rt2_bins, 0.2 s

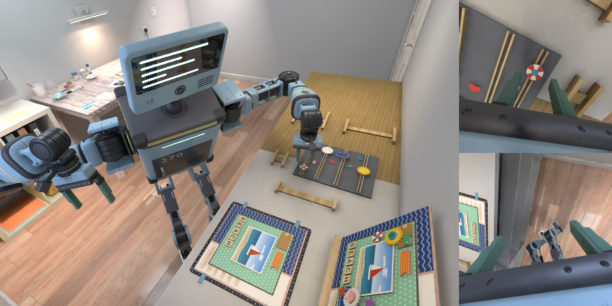R 302 -338 246, 22 13 -97, -48 -85 -22, 110. L 333 473 65, 1 0 -100, -69 -72 0, 46. Base. Camera 958 -168 819, -71 32 -63, 46 89 -7

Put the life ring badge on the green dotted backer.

0 128 128 128 128 128 128 0 129 128 117 128 130 128 147 128 128 128
